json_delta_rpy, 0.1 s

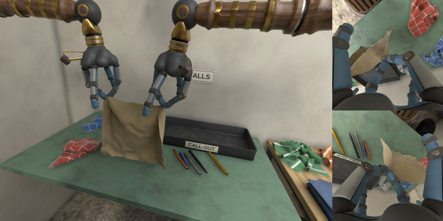R 499 -58 295, 0 16 -99, 25 96 16, 0, tips 0 -10 175, 115 0 177, 0 8 174, -116 0 177. L 497 176 294, 1 -16 -99, -27 95 -16, 0, tips 0 11 175, 116 0 177, -1 -9 175, -127 0 173. Base. Camera -42 -196 485, 90 22 -36, 26 -96 6

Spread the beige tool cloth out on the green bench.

{"left": {"position": {"x": 0.1, "y": 0.0, "z": 0.5}}}
